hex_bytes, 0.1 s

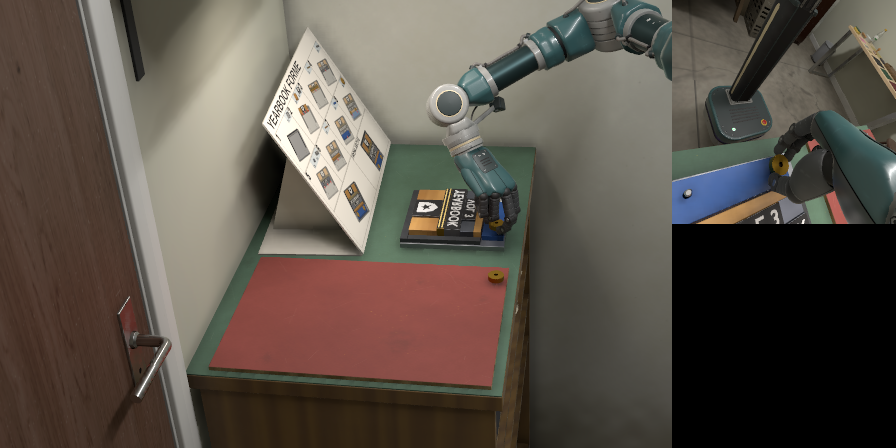R 188 1055 1677, -1 100 0, 60 1 -80, 22, tips 15 28 125, 23 65 126, 6 64 126, -10 40 66, -21 40 59. Base. Camera 1096, -5 52 85, 100 9 0

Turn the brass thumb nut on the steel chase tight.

8007FC7FB7FD801887F428008008008007EC8038007E6801800800800800800800800800800
